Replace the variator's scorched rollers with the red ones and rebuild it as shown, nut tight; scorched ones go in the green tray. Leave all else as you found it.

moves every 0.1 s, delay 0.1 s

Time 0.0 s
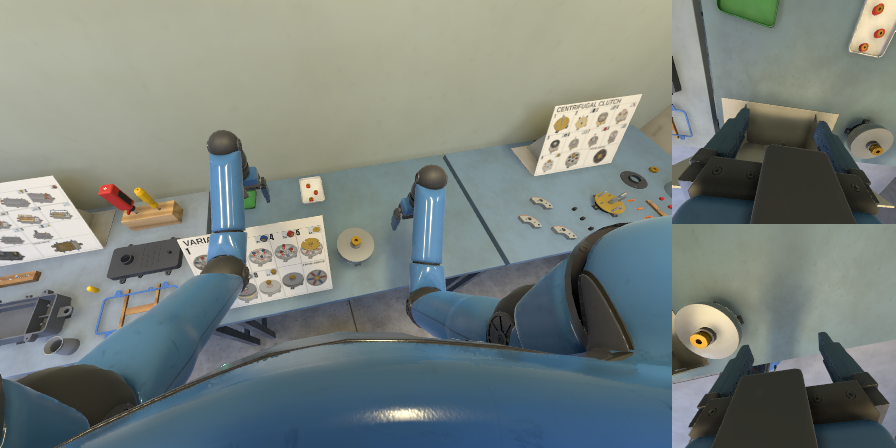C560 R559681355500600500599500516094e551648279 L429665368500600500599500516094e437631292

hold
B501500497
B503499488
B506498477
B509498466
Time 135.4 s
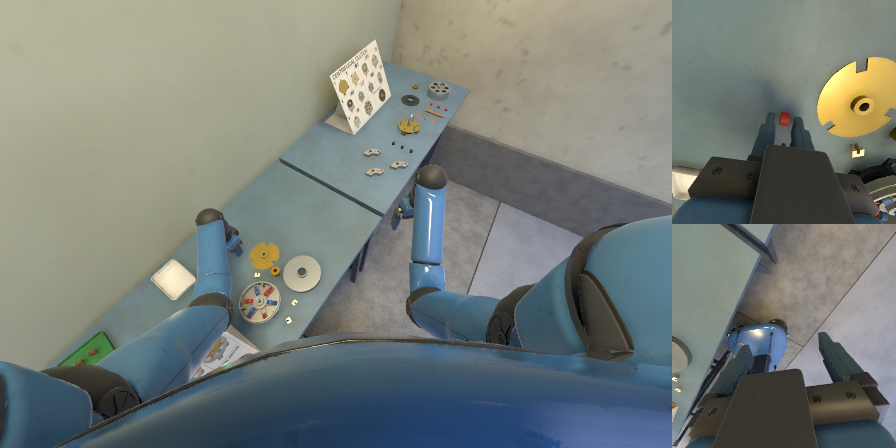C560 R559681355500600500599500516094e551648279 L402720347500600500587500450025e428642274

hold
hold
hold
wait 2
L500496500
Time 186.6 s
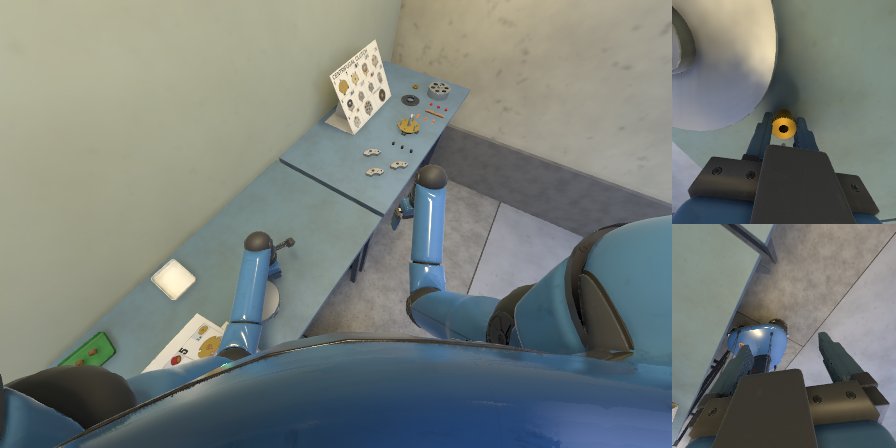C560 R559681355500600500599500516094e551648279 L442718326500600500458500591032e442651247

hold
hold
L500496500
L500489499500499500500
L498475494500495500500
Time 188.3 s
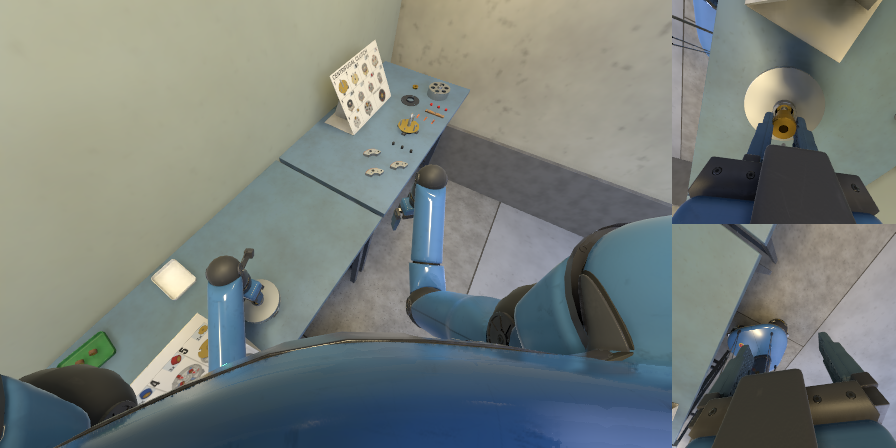C560 R559681355500600500599500516094e551648279 L434695298501600500405500532031e444650220

hold
hold
hold
hold
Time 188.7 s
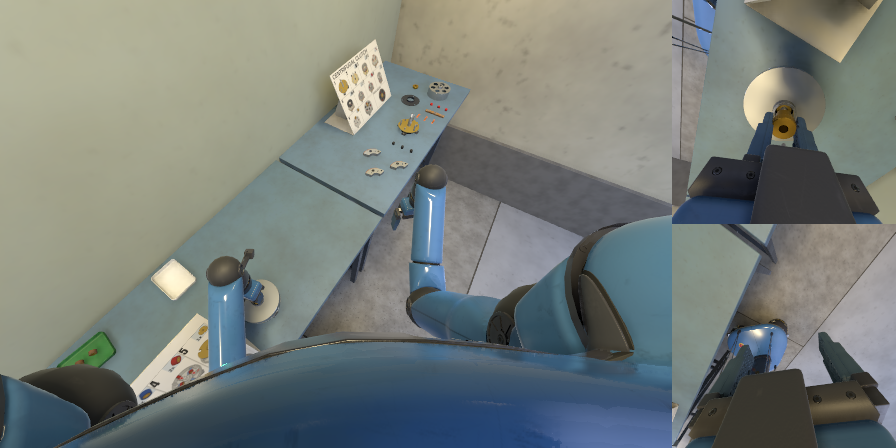C560 R559681355500600500599500516094e552648279 L434696298500600500405500532031e445650219

hold
L500500500
L500502500
L500504500
L500505499
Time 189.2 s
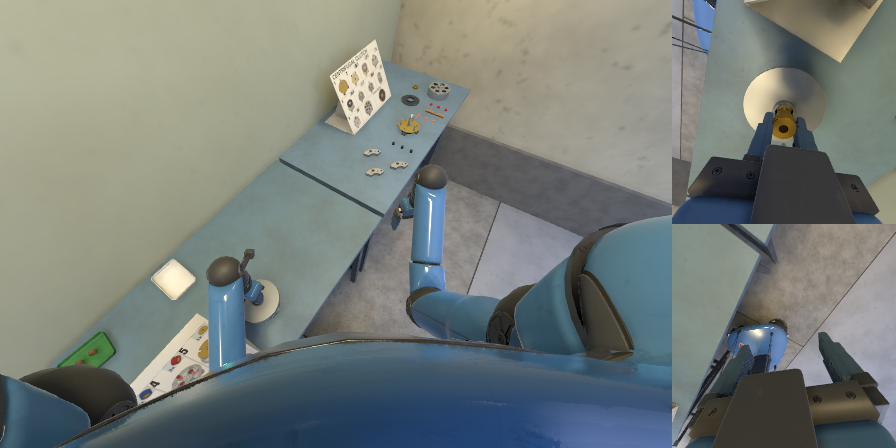C560 R559681355500600500599500516094e551648279 L434696298500600500405500532031e445650219

L500505499
L500505500
L500504500
L500503500
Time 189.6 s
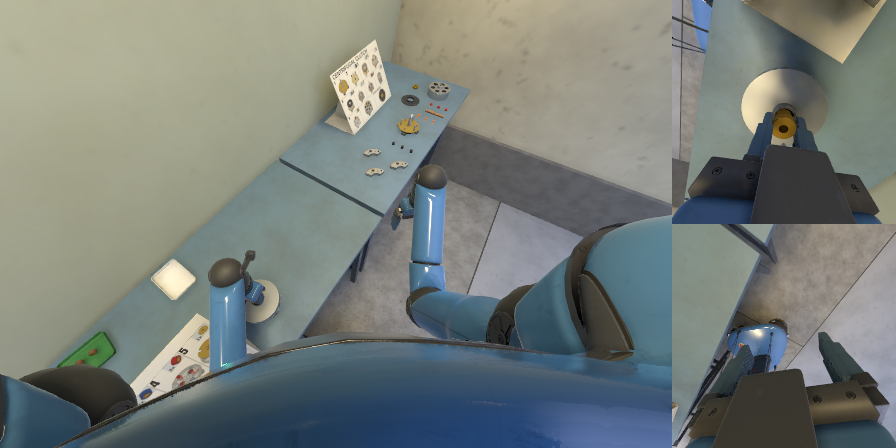C560 R559681355500600500599500516094e551648279 L434699298500600500405500532031e445650219

hold
hold
L500500500500523501500
L500500500500547501500
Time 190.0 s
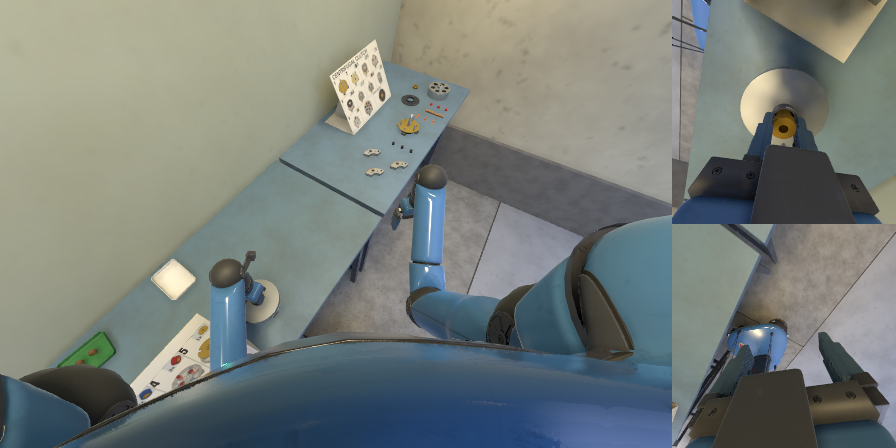C560 R559681355500600500599500516094e551648279 L434699298500600500407500537031e444650219

L500500500500555500500
L500500500500555500500
L500500500500555501500
L500500500500555500500
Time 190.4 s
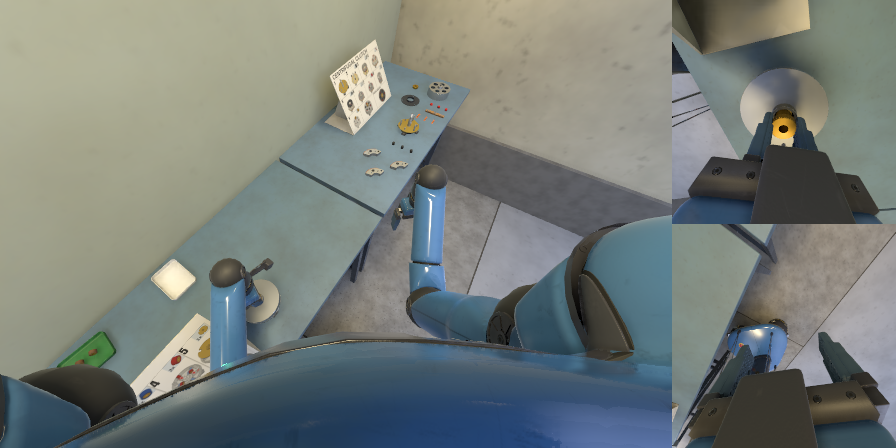C560 R559681355500600500599500516094e551648279 L434699298500600500454500589031e445650219

L500500500500555500500
L500500500500555500500
L500500500500555500500
L500500500500555500500
